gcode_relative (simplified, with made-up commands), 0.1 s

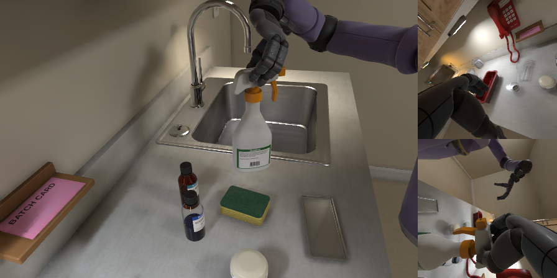R 432 -395 293, 60 4 -80, 19 96 19, 18, tips 17 23 105, 26 57 106, 7 57 106. L 477 -6 319, 0 0 -100, -100 0 0, 83, tips 17 11 104, 26 -92 107, 7 -92 107. Camera 737 32 499, -36 -76 -55, -88 46 -6

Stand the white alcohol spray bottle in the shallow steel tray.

T1 G91 G1 X-3.5 Y8.9 Z-2.5 A0.3 B-0.3 C4.2 S3.3
